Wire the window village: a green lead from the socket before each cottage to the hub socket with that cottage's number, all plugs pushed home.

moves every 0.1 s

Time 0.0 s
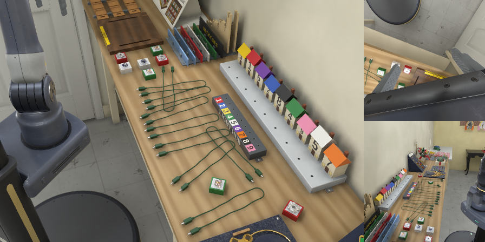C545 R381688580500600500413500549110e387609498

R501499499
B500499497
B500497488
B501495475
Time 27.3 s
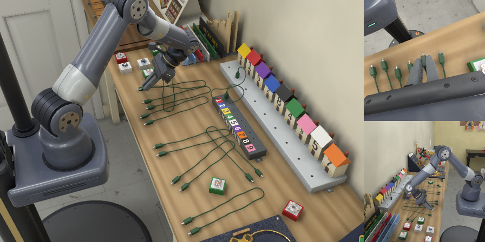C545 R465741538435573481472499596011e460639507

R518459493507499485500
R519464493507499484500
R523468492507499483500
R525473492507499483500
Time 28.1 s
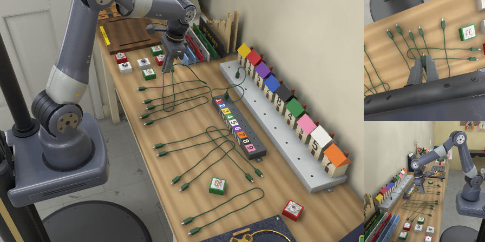C545 R487718532478597498467495594011e445618486

R536498489507499483500
R538499489506499482500
R539500488506499482500
R539499488506499482500
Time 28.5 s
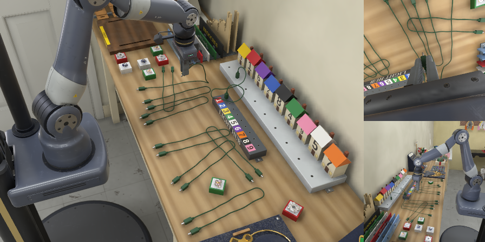C545 R504718528503600508464494593011e443616481

R538499488506499483500
R538500489506499483500
R538500489506499482500
R538500488506499482500
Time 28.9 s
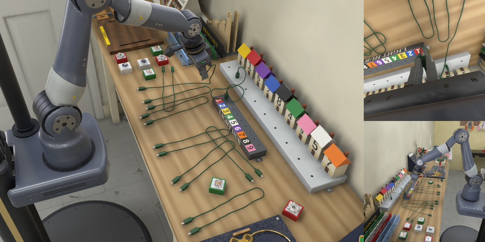C545 R521718523528594517461495592011e444615477

R537501488506499482500
R536503490506499483500
R532507492505499483500
R527512494505499483500
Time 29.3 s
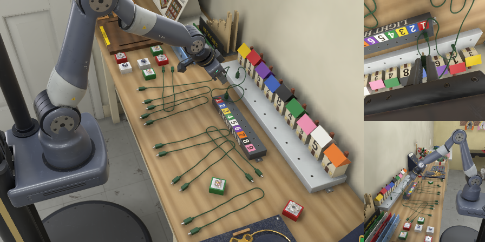C545 R536720519551582525458498591010e448617476

R518515497505499486500
R510515499504500490500
R504509500502500494500
hold
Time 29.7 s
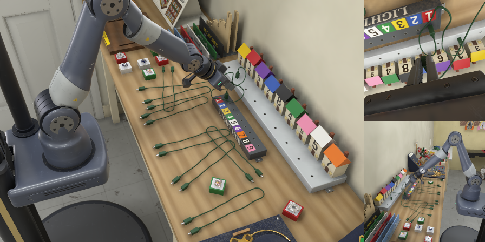C545 R542725519563572530458500591010e454620478

R499500499
hold
hold
hold
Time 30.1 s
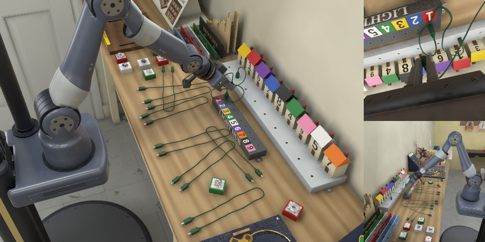C545 R542726518563572530458500591010e454620478

hold
R495504495
R491510491500501500500
R493519493
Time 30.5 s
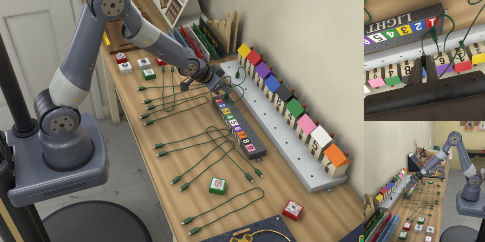C545 R540729516564572529459500591010e454620477

R497527497
R500527500
R500521500
R500513500
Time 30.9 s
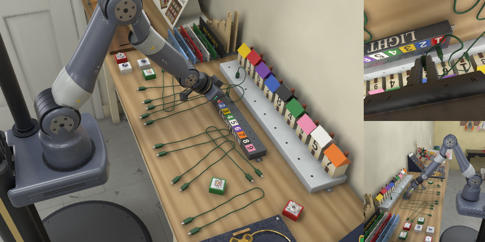C545 R540739516563572529458500591010e461625481

R501506500
R504501504500499500500
R508499507
R510499509
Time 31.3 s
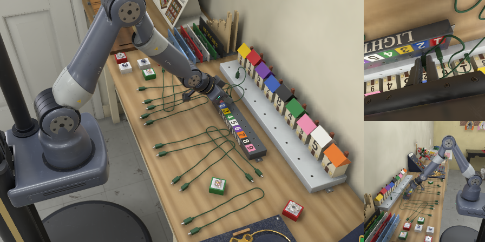C545 R542740519563572530458500591010e463627482

R509499508500499500500
R503498503
R497497498
R493497494
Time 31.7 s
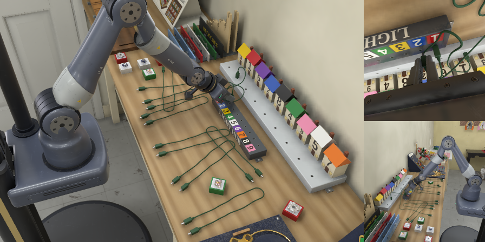C545 R543740520563572530457500590010e464627482

R493498493500501500500
hold
R498502499
R500506500
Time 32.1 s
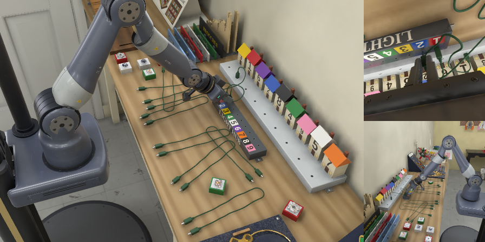C545 R542740518563572530458500591010e463627482

R500510500
R500512499500500501500
R499515499499500502500
R499514499
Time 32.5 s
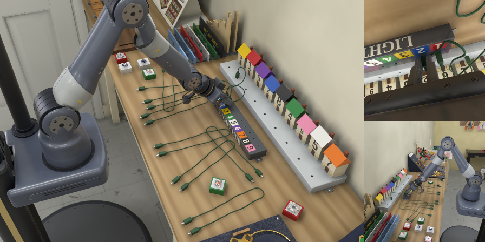C545 R542743519563571530458500591011e465629483

hold
hold
R499505499499500502500
R499500499500500501510
R499499499500500501508
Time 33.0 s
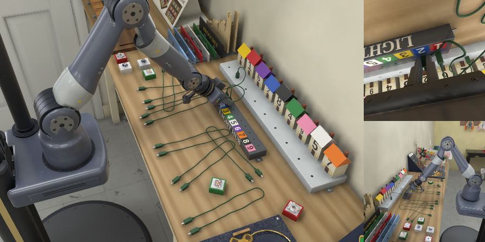C545 R542743519563572530457500591014e465629483

R500498499
R500498499500500500500
hold
hold
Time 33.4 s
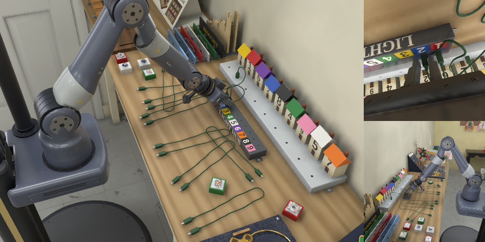C545 R542743519563572530457500591018e465628483

R493487497500500501500
R488475494499500502500
R487468493498501504500
R489468494498501507500
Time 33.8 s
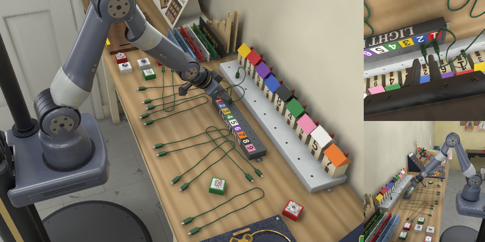C545 R538732516560575528458500591018e457622479

R489466496497500509500
R484467500496500512500
R478468505495501515503
R469476512494501517500
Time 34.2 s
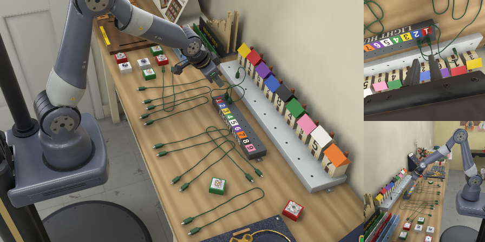C545 R530719518544587522459497591022e446615475

R462485519493501518500
R458494524493501517500
R456499526494502517500
R453501527494502518500
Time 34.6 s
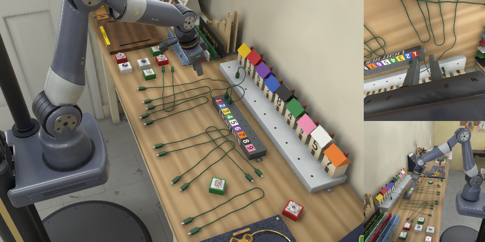C545 R511716528521597512462497592021e441614478

R454501527494501517500
R454500528493501517500
R455500528493501517500
R455502527494501518500
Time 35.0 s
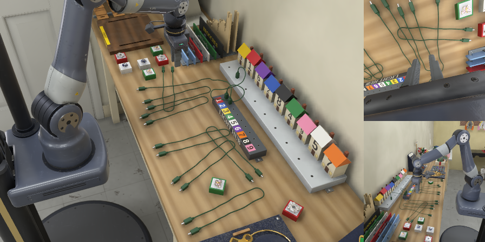C545 R492716540496600501464497593021e441616486

R456505525494501518500
R462512521493501517500
R467520517493501517500
R475530510494501517500
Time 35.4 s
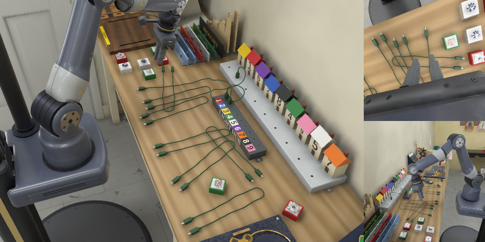C545 R476722549471595491466499594021e444622496

R481537504494501517500
R489535500495501513500
R494528498496501509500
R497515498498501505500
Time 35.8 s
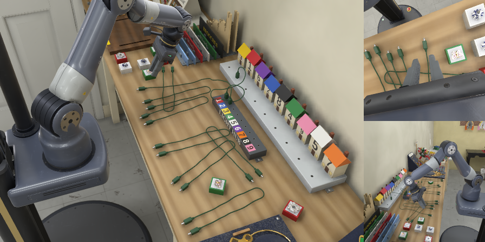C545 R471736549455588485468500595021e453633506

hold
hold
hold
R495504498499501504500
R490509497498502508500
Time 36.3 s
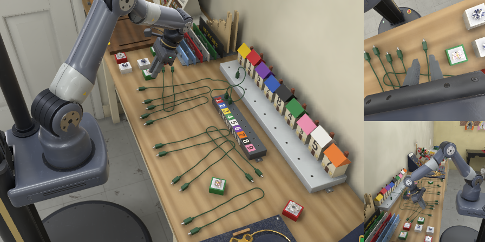C545 R470737549452586484469500595021e454635507

R486513496497503512500
R483516495496504514500
R483516495496504513500
R486515496497503510500
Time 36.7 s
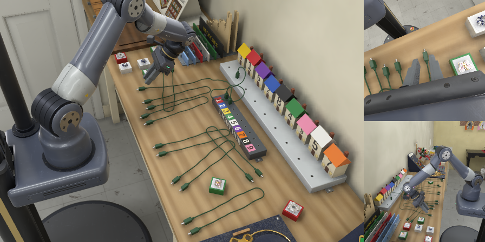C545 R464744548436575483474500597021e459642511

R490514497498502507500
R493512497499501504500
R495512497500501502500
R496511498
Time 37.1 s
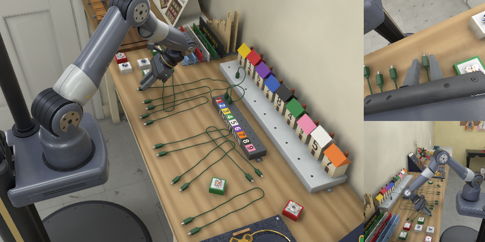C545 R461750547431570483476500597021e462647514

R498507499500500501500
R499502499
hold
hold
R499501499500500499478
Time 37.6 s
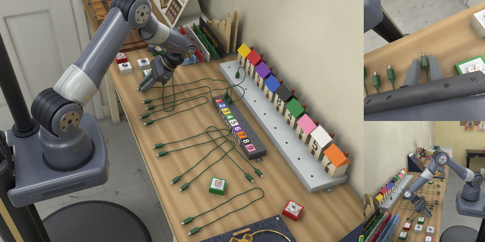C545 R460751547430569483476500597021e462648514

hold
hold
hold
R500493498
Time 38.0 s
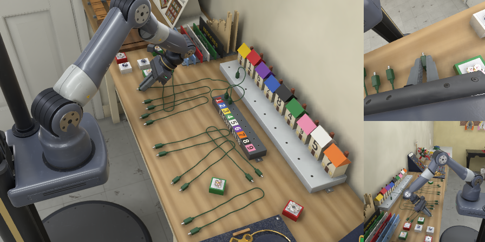C545 R460751547430569483476500597011e462648514

R502480498500500499500
R511470497502500495500
R526470495504499490500
R538473493505499486500
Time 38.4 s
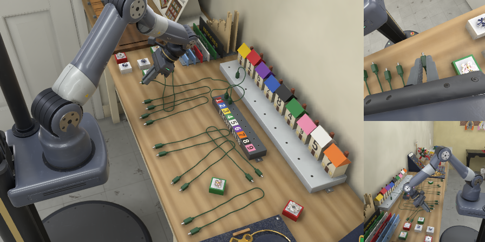C545 R466741546436575485476499597011e460641509

R543479493506499484500
R543483493506499483500
R545484493507499482500
R545484493507499482500
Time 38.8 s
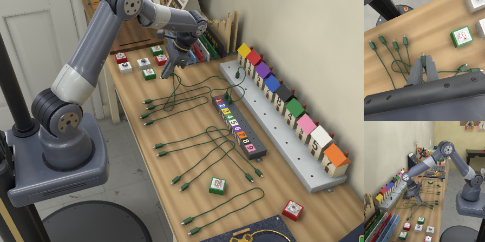C545 R485733544456590492474496596011e459633501

R544484493506499483500
R545484493506499483500
R544484493506499482500
R544484493505499482500
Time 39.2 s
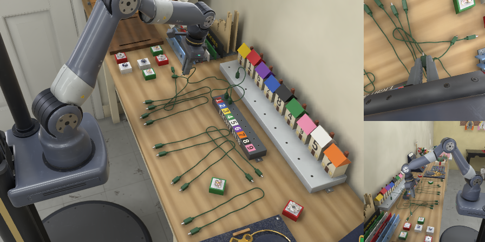C545 R505727541480598500471494595011e458629495

R544485492505499482500
R544486491506499483500
R544487489506498483500
R543489488505498482500
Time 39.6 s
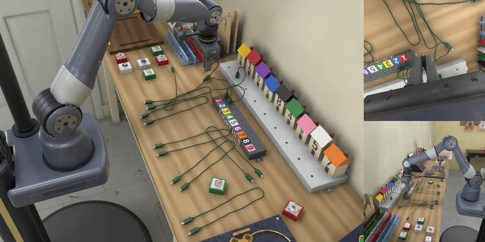C545 R524721538505599509467494594011e458626490

R543491486505499482500
R543493484505499482500
R542495482505499482500
R541498480505499482500
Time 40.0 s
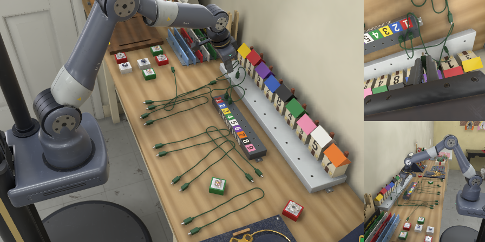C545 R543718532531594516464496593011e459625485

R541500478505499482500
R538503479505499483500
R534508482505499483500
R527514487504499484500
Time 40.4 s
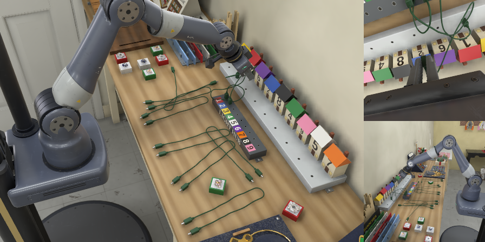C545 R560720523553581524462498592011e463627481

R517518493503500487500
R507515498502500492500
hold
R499500499501500499500
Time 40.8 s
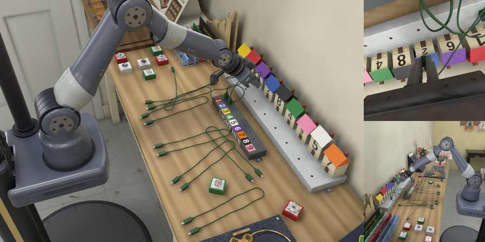C545 R565725522563573526461500592011e467629481

hold
hold
hold
hold
R500512500
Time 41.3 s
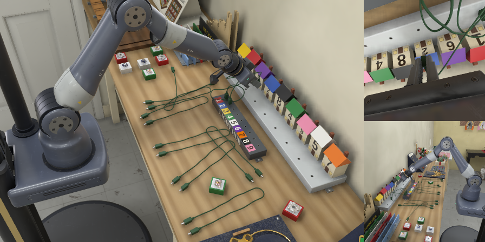C545 R565725522564572527461500592011e467629481

R499524500
R499528500
R499525500
R499519499
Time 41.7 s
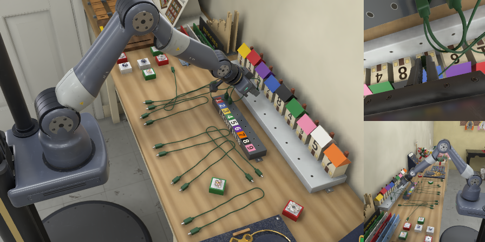C545 R565737522564572527461500592011e472635483

R499513499
R499512499
R499513500500500501500
R499514500499500502500
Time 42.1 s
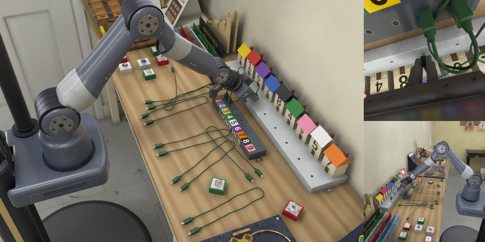C545 R565742522564572527461500592011e474637484

R499517499
R499517499499500503500
hold
hold
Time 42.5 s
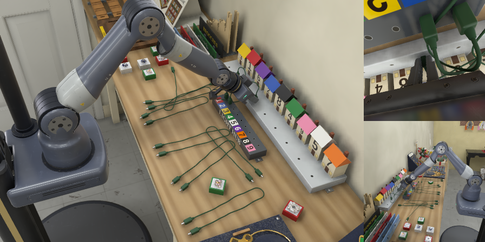C545 R565743522564572527461500592011e475638485

R499506499499500502500
R499500499500500501510
R500499499500500501508
hold
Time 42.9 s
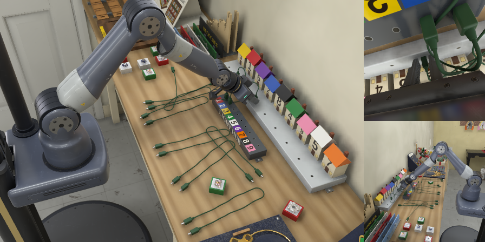C545 R565743522564572527461500592020e475638485

hold
R498496499
R492486497498498499500
R487476495496495499500
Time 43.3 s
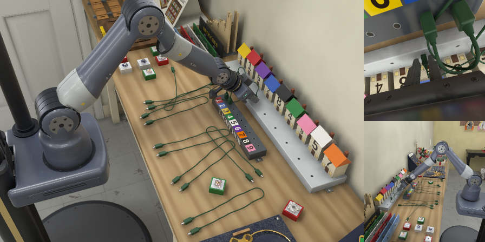C545 R564741522563573527460501592019e473636484

R488472494493492498500
R491474495490488497500
R493478496488486497500
R495481497488486497500
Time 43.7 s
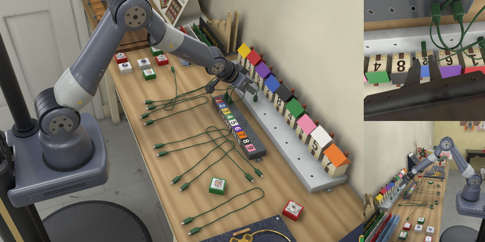C545 R560730520562574527446515583019e466629481

R496482498488486497500
R495483498488486496500
R494485499488486496500
R493488501488486497500
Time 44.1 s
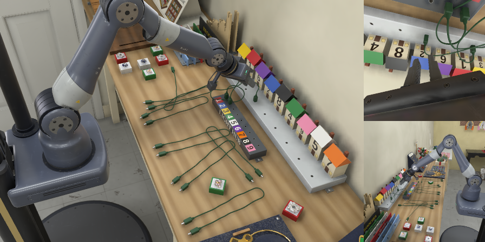C545 R558723519560575526431532565019e462625479

R492489502488485497500
R490490503488485497503
R489492504489486497500
R489493504489486497500
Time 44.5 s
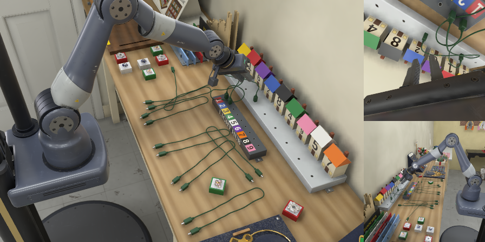C545 R554719521558577526421545542022e458623479

R489494505489485497500
R488495506489485497500
R487496507489485497500
R486497507489485497500
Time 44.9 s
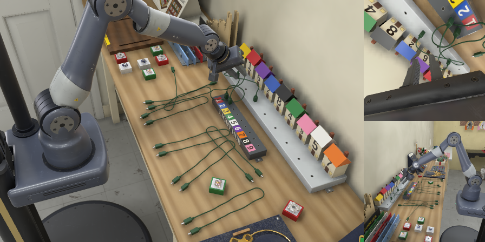C545 R549717524556579526417554515022e455621479

R486498507489485497500
R486498508490485497500
R485499509490485497500
R485500508490485497500
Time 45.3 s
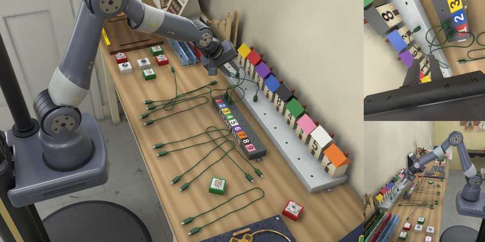C545 R543717527554580526419558487022e452619480

R485499509489485497500
R485499508490485497500
R485499509490484497500
R485499508490485497500
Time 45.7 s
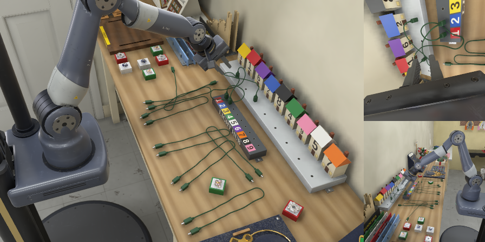C545 R537717531551582525429557460022e449618481

R485499509490485497500
R485499509490484497500
R485499509490484497500
R485499508491485498500
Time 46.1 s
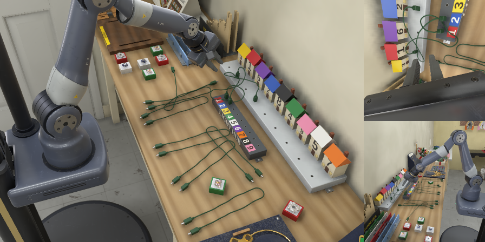C545 R530716536550583524444552436022e446617482

R486500508491485498500
R486500509491484497500
R486500509491484497500
R486501508491484497500
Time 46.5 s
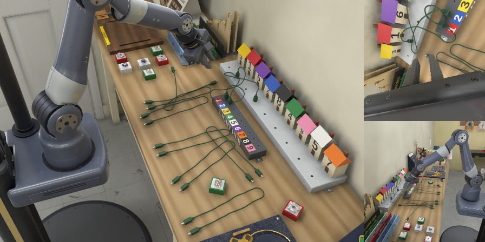C545 R524717540547585524463544418022e443616483

R488502507491484497500
R489503507491484498500
R490504507491483498500
R492505506491483497500
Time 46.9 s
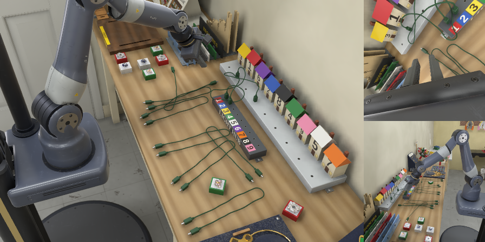C545 R519718543545586524487533406022e442617485

R493506506491484497500
R493508506492484497500
R495509505492484498500
R496509504492483498500
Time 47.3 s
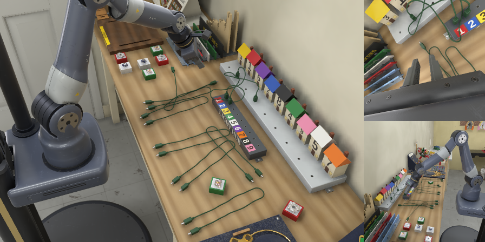C545 R517722546542587523512520403022e443618487

R498511504492483497500
R499512503492483497500
R501514503492483497500
R502514502493484497500
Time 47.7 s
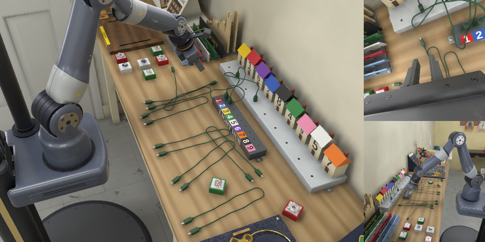C545 R516727548540589523537507408022e446620490

R502512501494487498500
R501509500495490499500
hold
R500501499
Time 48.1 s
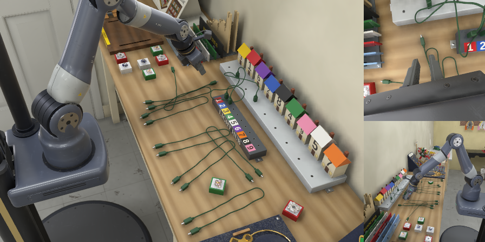C545 R517732548538589523551500414022e448622492

hold
hold
R506506502502500495500
R511512505504501491500
R511514506505502492500
